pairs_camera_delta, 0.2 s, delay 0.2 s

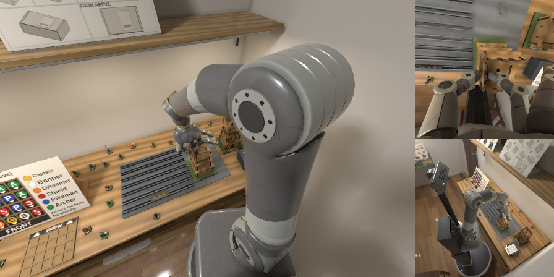R -76 55 732, 10 60 79, 90 -39 18, 13, tips 0 -19 175, 30 121 160, 0 17 178, -30 123 159. Base. Camera 1646, 0 -64 -77

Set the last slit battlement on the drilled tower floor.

position x=-3 y=-15 z=-24 rotation rx=+0.0 ry=-1.6 rz=-1.2 thumb thumb_x=+0 thumb_y=+0 thumb_z=+0 index index_x=+0 index_y=+3 index_z=-3 middle middle_x=+0 middle_y=+0 middle_z=+0 ring ring_x=+0 ring_y=+2 ring_z=-3 | base forward=+0 left=+0 turn_left=+0.0
